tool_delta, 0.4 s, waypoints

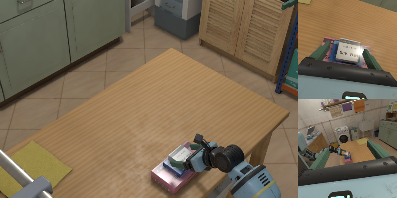R 451 776 1411, -76 7 -65, -65 -1 76, 110. L 150 1169 1019, -60 58 55, 68 0 73, 96. Camera 1270, 2 67 75, 100 -3 0

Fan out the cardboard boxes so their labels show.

L500500515500500500486
